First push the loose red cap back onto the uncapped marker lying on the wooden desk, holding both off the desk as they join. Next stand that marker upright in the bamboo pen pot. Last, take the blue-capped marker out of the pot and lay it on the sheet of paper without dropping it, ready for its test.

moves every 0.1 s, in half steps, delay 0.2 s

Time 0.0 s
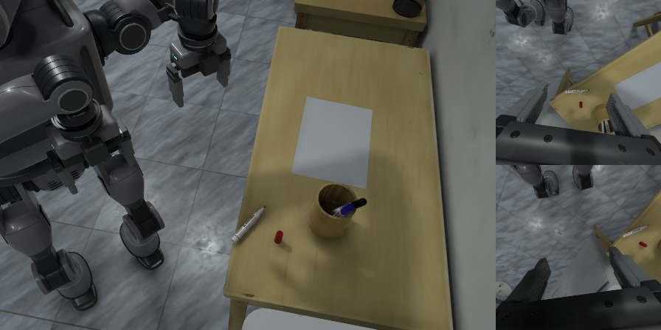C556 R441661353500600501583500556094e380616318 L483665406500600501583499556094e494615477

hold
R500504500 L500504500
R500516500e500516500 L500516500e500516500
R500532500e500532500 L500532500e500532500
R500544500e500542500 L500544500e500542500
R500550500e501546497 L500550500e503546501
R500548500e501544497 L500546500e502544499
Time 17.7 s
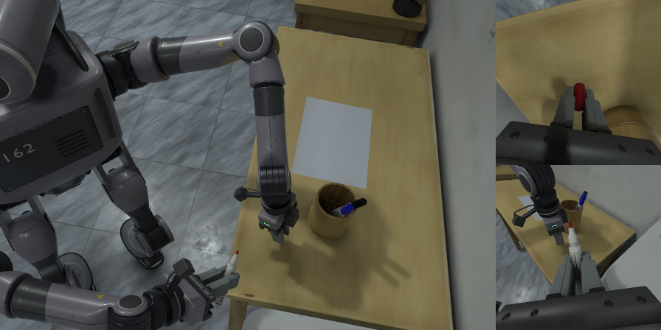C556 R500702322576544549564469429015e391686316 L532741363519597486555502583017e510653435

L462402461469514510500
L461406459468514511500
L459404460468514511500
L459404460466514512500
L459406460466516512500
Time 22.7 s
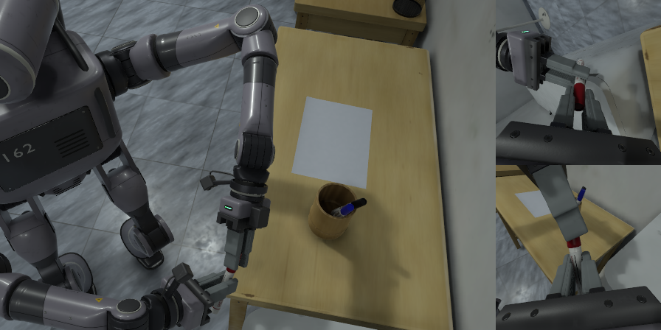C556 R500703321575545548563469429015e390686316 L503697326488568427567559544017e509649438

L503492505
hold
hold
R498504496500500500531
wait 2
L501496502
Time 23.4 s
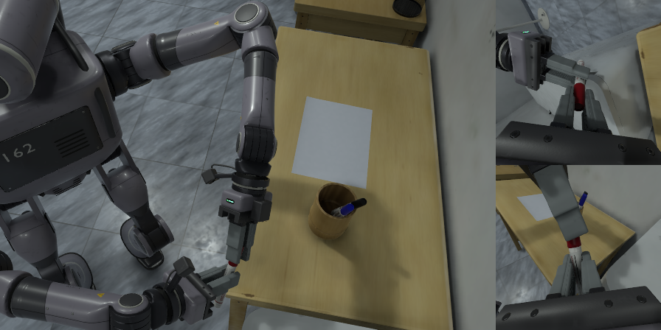C556 R501702322576544548564469429015e391686317 L504695327488568428568559545017e509649439

hold
R500500500
R497498499
R483488488
R464478475500500500540
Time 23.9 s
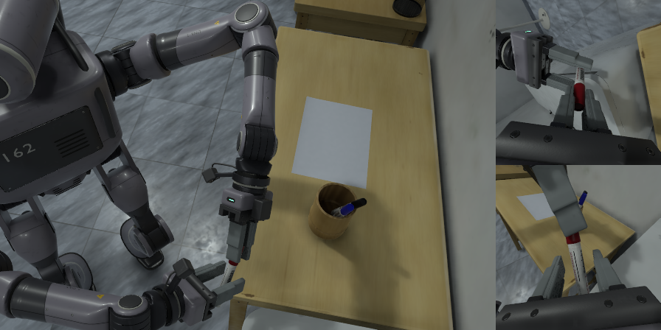C556 R500702322576544549564469429046e390686316 L504695328488568427567559544017e509649440

R446466465500500500540
R433458461500500500517 L504500503502500499500
R427452466 L521498517508496498500
R429452476 L543494535514492496500
R444460484 L562492553518490496500
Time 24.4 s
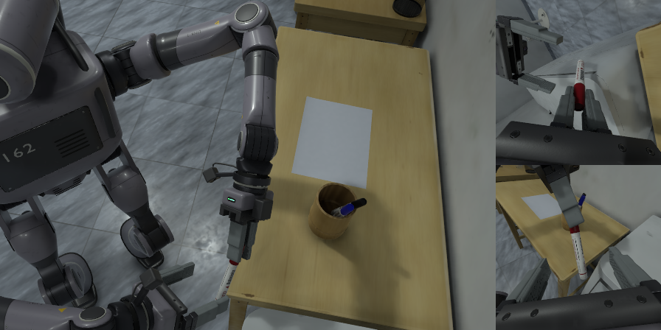C556 R485693313576544548563469429094e376685304 L506694329489570429567557547017e509649440

R460470490 L576490564522486494500
R479486497 L581490570525486493500e496498524
R493496499 L581490570528486494500e497498517
L582490567526484494500
L583490569525484493500
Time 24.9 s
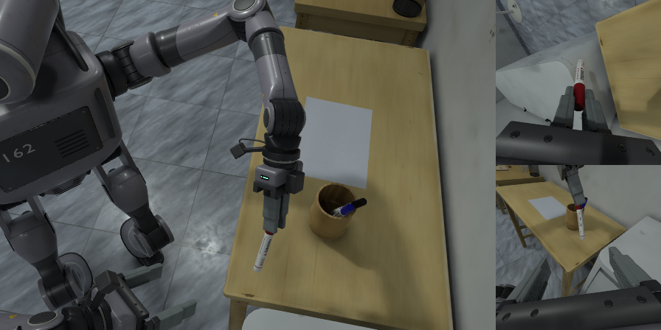C556 R475686311575544549564469429094e367683300 L526692347501583445563542565017e508648447

L581490570525486493500
L583488569527486492500
L583488569527486492500
L583488569525484493500
L584488571526484494500
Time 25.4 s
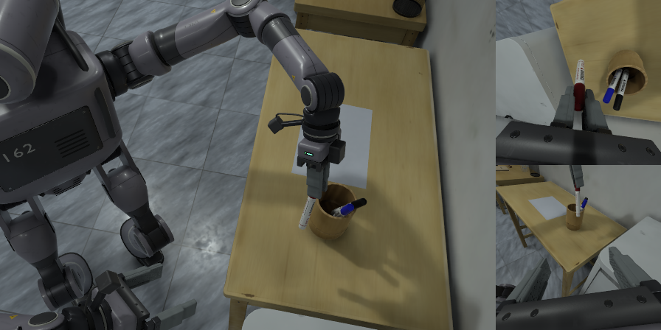C556 R475686311575544549564469429094e367683300 L549688366513594467555521581017e507645447

L578488567526486494500
R500500500 L563490554522488494500
L547494540515492495500
L525496519507496497500
L509500505
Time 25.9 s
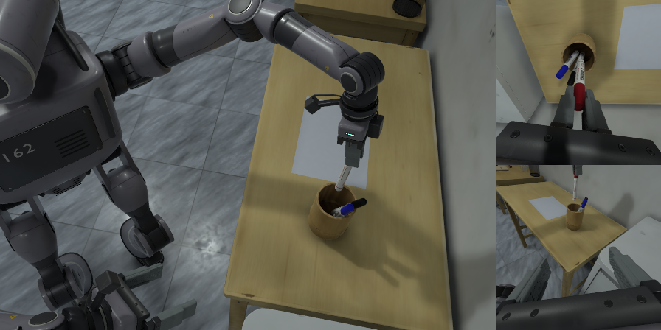C556 R475686311575544549564469429094e367683300 L567685383520597489545501589017e506643440

L502500499
hold
L500502500
L504520500501506497500
L508542503501510497500
L508564503500508500500e513530518
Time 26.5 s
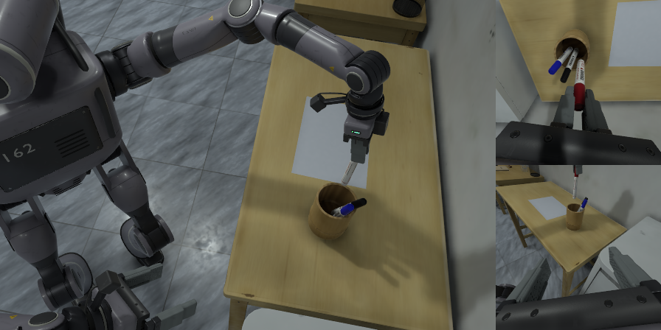C556 R475686311575544549564469429094e367683300 L568685383521597490545500590017e506644440

L503578501
L500584500
L500578500
L500562500
L499544498
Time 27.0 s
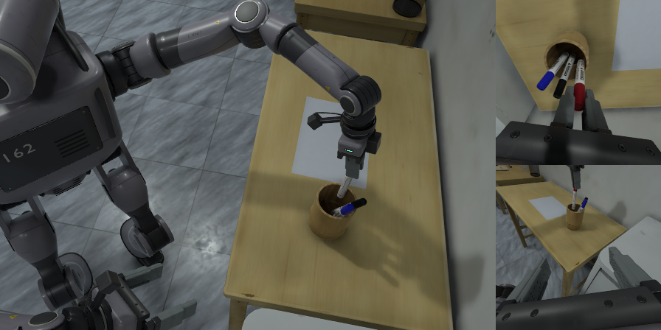C556 R475686311575544549564469429094e367683300 L569705384521597489549499587017e510651444

L500530500
L500522500
hold
L500506500
L500506500500500500500
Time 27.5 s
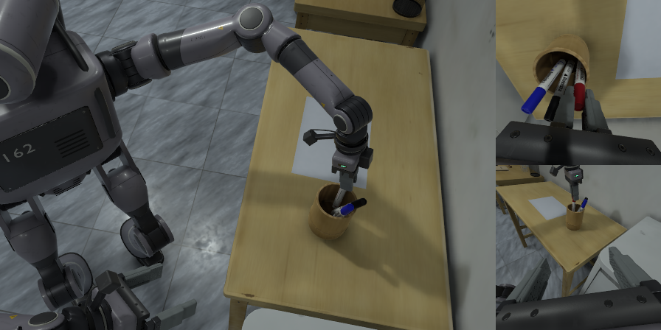C556 R475686311575544549564469429094e367683300 L569715384521597489549499587017e510653444

hold
hold
L501506502500500500515
hold
hold
hold
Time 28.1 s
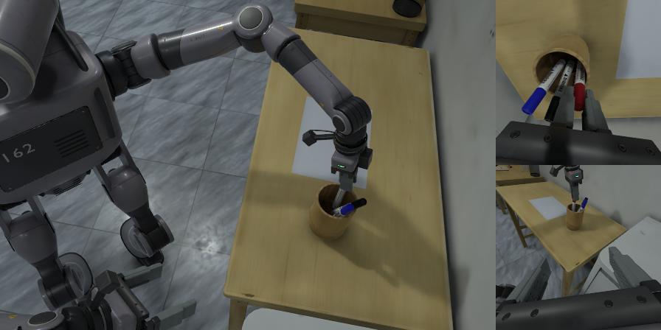C556 R475686311575544549564469429094e367683300 L569715384521597489549499587017e510653444

hold
hold
L499494498
L496474502
L489452505
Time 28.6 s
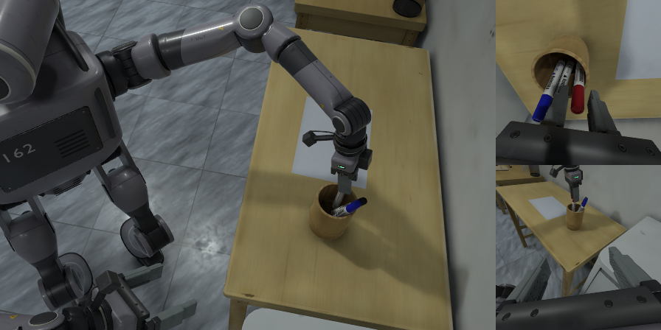C556 R475686311575544549564469429094e367683300 L569715384521597489549499587032e510653444

L483442501499500494500
L480446496498500486500
L483468488495498476500e491490533
L486492480495498469500
L488502475495498465500
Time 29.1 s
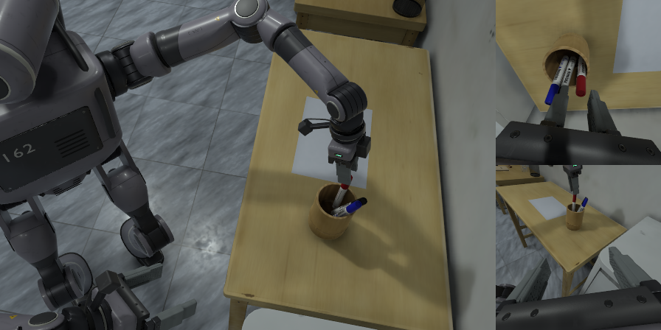C556 R475686311575544549564469429094e367683300 L566703384529595488549497587032e508649451

L485502474495498465500
L485502474494498468500
L486502475494498468500
L486502475494498468500
L485500476493498466500
